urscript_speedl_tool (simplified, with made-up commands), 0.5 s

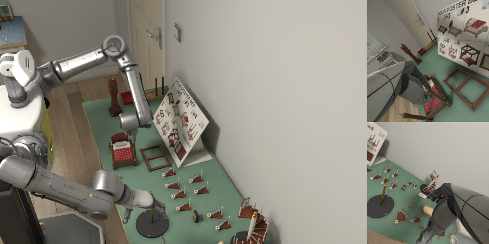R -111 1066 792, 0 100 0, 97 0 25, 104, tips 9 -10 133, 25 112 135, 7 113 135, -11 113 131. L -206 1197 1327, 0 100 0, 17 0 -99, 1, tips 17 -39 134, 17 -64 135, 7 -47 77, -11 -44 69. Base. Camera 1376, 2 63 77, 100 -3 0

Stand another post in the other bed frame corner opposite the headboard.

right: speedl(in_tool([0.000, 0.000, 0.000, 0.00, 0.00, 0.00]), a=5)
right: rq_move(0)
right: set_thumb([0.000, 0.000, 0.000])
right: set_index([0.000, 0.000, 0.000])
right: set_middle([0.000, 0.000, 0.000])
right: set_ring([0.000, 0.000, 0.000])
left: speedl(in_tool([0.000, 0.000, 0.007, 0.00, 0.00, 0.00]), a=5)
left: rq_move(254)
left: set_thumb([0.000, 0.000, 0.000])
left: set_index([0.000, 0.000, 0.000])
left: set_middle([0.000, 0.000, 0.000])
left: set_ring([0.000, 0.000, 0.000])
set_base([0.000, 0.000, 0.000])
